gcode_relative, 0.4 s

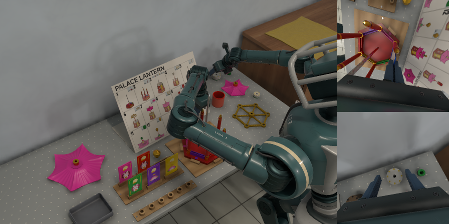R 715 -338 42, 57 -15 -81, -26 -97 -1, 66. L 505 61 136, 0 0 -100, 99 -15 0, 2. Base. Camera -202 918 1175, 52 -52 -68, -69 -72 2

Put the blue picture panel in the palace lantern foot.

T2 G91 G1 X0.2 Y0.2 Z-17.4 A0.0 B0.0 C0.0 S0.0
